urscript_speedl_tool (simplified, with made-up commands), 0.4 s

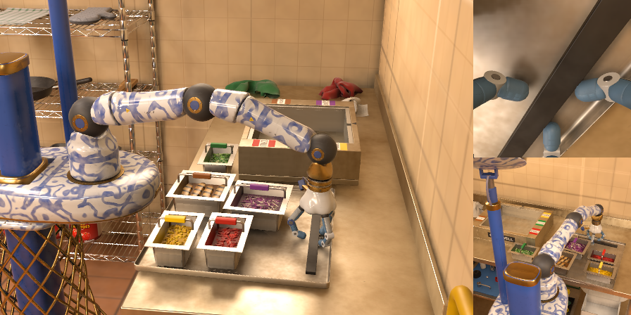R 199 810 1345, -1 100 1, 99 1 -16, 48, tips 0 -32 133, 27 16 132, -28 16 132. Base. Camera 814, 0 40 92, 100 1 0

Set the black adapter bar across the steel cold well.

speedl(in_tool([0.000, 0.000, 0.011, 0.00, 0.00, 0.00]), a=5)
rq_move(199)
set_thumb([0.000, 0.028, -0.001])
set_index([-0.024, -0.013, -0.002])
set_middle([0.023, -0.012, 0.000])
set_base([0.000, 0.000, 0.000])
